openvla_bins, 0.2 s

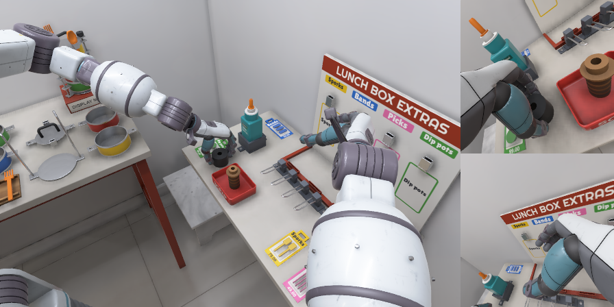R 223 -54 735, -37 -7 93, 86 -40 32, 84, tips 21 6 153, 30 110 155, 6 110 155. L -36 8 1090, 8 71 70, -86 40 -32, 52, tips 21 -21 154, 30 -94 155, 6 -93 155. Base. Camera 1576, -7 -71 -70

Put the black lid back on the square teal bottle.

128 128 128 128 128 128 179 128 128 128 128 128 128 128 128 128 128 128 128 128 128 128 76 129 115 125 128 136 126 128 132 127 128 128 128
